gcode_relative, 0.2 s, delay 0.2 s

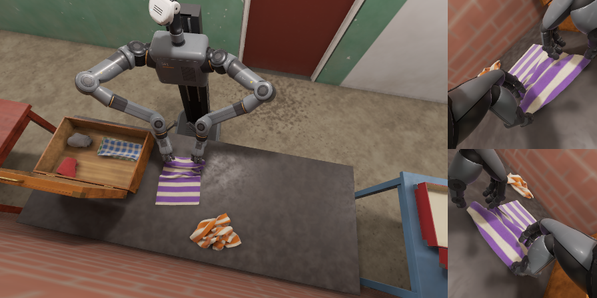R 498 -32 846, 1 1 -100, 95 31 1, 47, tips 17 15 123, 26 78 125, 6 78 125, -15 78 121. L 493 122 844, 0 0 -100, -99 17 0, 47, tips 17 -15 123, 26 -78 124, 6 -78 125, -15 -79 121. Base. Camera 930 286 1999, -39 -1 -92, -9 100 3

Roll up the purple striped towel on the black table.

T1 G91 G1 X-2.0 Y-0.1 Z0.6 A0.2 B-1.3 C-0.2 S46.8
T2 G91 G1 X-2.5 Y-0.1 Z-0.5 A0.2 B-1.2 C0.0 S46.4
